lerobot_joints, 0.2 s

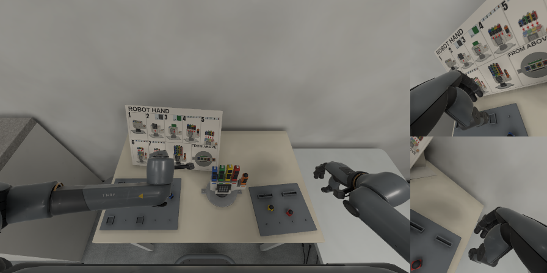R joints -36 59 -1 122 31 -39 29, 392 -424 177, -1 0 -100, 100 -1 -1, 33, tips 17 22 124, 26 71 125, 6 72 124, -13 40 67. L joints 33 55 -81 119 6 -83 106, 455 158 154, -3 7 -100, -93 -36 0, 33, tips 17 -22 124, 26 -72 125, 6 -71 124, -13 -40 67. Torso joints 853. Base. Head 0 53. Camera 124 0 800, 61 0 -79, 0 -100 0
{"right_j1.pos": -36.2, "right_j2.pos": 58.9, "right_j3.pos": -1.4, "right_j4.pos": 122.0, "right_j5.pos": 31.3, "right_j6.pos": -39.3, "right_j7.pos": 28.6, "right_grip.pos": 34, "right_thumb_x.pos": 16.6, "right_thumb_y.pos": 22.2, "right_thumb_z.pos": 123.6, "right_index_x.pos": 25.7, "right_index_y.pos": 71.2, "right_index_z.pos": 124.6, "right_middle_x.pos": 5.6, "right_middle_y.pos": 71.5, "right_middle_z.pos": 124.3, "right_ring_x.pos": -13.1, "right_ring_y.pos": 40.4, "right_ring_z.pos": 66.8, "left_j1.pos": 33.3, "left_j2.pos": 54.5, "left_j3.pos": -80.9, "left_j4.pos": 118.6, "left_j5.pos": 6.2, "left_j6.pos": -83.0, "left_j7.pos": 106.5, "left_grip.pos": 35, "left_thumb_x.pos": 16.9, "left_thumb_y.pos": -21.8, "left_thumb_z.pos": 123.7, "left_index_x.pos": 25.8, "left_index_y.pos": -72.0, "left_index_z.pos": 124.8, "left_middle_x.pos": 5.6, "left_middle_y.pos": -71.5, "left_middle_z.pos": 124.4, "left_ring_x.pos": -13.1, "left_ring_y.pos": -40.4, "left_ring_z.pos": 66.7, "t1.pos": 853.3, "forward.pos": 0.0, "left.pos": 0.0, "turn_left.pos": 0.0, "pan.pos": 0.0, "tilt.pos": 52.6}

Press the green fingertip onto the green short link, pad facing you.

{"right_j1.pos": -36.2, "right_j2.pos": 59.0, "right_j3.pos": -1.2, "right_j4.pos": 122.1, "right_j5.pos": 31.4, "right_j6.pos": -39.4, "right_j7.pos": 28.7, "right_grip.pos": 34, "right_thumb_x.pos": 16.6, "right_thumb_y.pos": 22.3, "right_thumb_z.pos": 123.6, "right_index_x.pos": 25.3, "right_index_y.pos": 70.6, "right_index_z.pos": 124.5, "right_middle_x.pos": 5.6, "right_middle_y.pos": 71.0, "right_middle_z.pos": 124.3, "right_ring_x.pos": -13.1, "right_ring_y.pos": 40.4, "right_ring_z.pos": 66.9, "left_j1.pos": 29.8, "left_j2.pos": 59.2, "left_j3.pos": -81.1, "left_j4.pos": 113.8, "left_j5.pos": 3.6, "left_j6.pos": -73.7, "left_j7.pos": 111.3, "left_grip.pos": 35, "left_thumb_x.pos": 16.6, "left_thumb_y.pos": -21.5, "left_thumb_z.pos": 123.4, "left_index_x.pos": 25.9, "left_index_y.pos": -72.8, "left_index_z.pos": 124.8, "left_middle_x.pos": 5.6, "left_middle_y.pos": -71.2, "left_middle_z.pos": 124.5, "left_ring_x.pos": -13.3, "left_ring_y.pos": -40.3, "left_ring_z.pos": 66.1, "t1.pos": 852.2, "forward.pos": 0.0, "left.pos": 0.0, "turn_left.pos": 0.0, "pan.pos": 0.1, "tilt.pos": 52.6}
